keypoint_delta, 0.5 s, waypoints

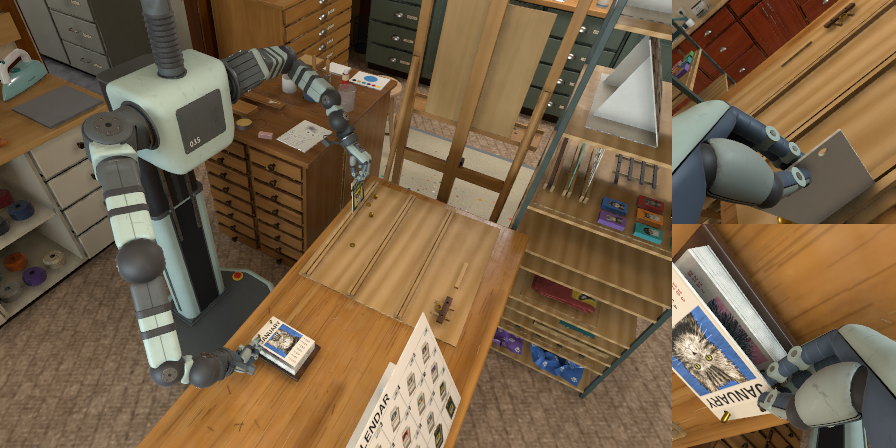R -157 990 560, 45 15 88, -7 99 -14, 0, tips 13 34 104, 22 44 106, 4 43 106, -8 32 49. L 115 915 1141, -3 96 -28, -88 11 47, 0, tips 13 -32 104, 20 -42 105, 7 -42 106, -8 -34 49. Base. Camera 1048, 3 71 71, 100 -4 0

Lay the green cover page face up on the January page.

R499498500501495501501503499t500497500i500504500m500505500r500500500 L500455489504496486502493483t501486495i498507497m497508496r500500499 B500500500
